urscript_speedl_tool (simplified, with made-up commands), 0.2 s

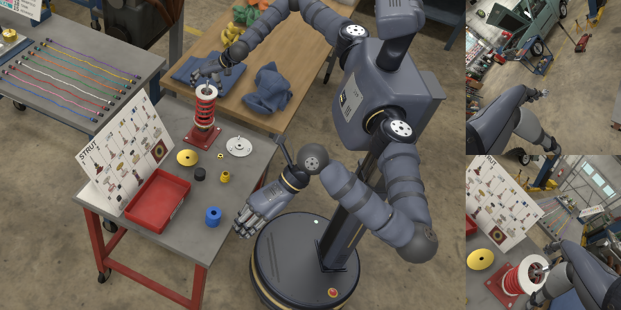R 37 1225 1400, 0 100 0, -98 0 21, 96, tips 15 -12 123, 24 106 124, 6 106 125, -10 40 65, -22 39 60. L 171 961 625, 0 100 0, 87 0 50, 96, tips 15 12 123, 21 -106 124, 4 -106 125, -13 -107 122, -28 -104 102. Base. Camera 1512, 9 76 65, 99 -11 0

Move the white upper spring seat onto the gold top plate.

right: speedl(in_tool([-0.004, 0.000, 0.075, 0.00, 0.00, 0.00]), a=5)
right: rq_move(0)
right: set_thumb([0.000, 0.000, 0.000])
right: set_index([0.000, 0.000, 0.000])
right: set_middle([0.000, 0.000, 0.000])
right: set_ring([0.000, 0.000, 0.000])
right: set_little([0.000, 0.000, 0.000])
left: speedl(in_tool([0.000, 0.000, 0.000, 0.00, 0.00, 0.00]), a=5)
left: rq_move(0)
left: set_thumb([0.000, 0.000, 0.000])
left: set_index([0.000, 0.000, 0.000])
left: set_middle([0.000, 0.000, 0.000])
left: set_ring([0.000, 0.000, 0.000])
left: set_little([0.000, 0.000, 0.000])
set_base([0.000, 0.000, 0.00])
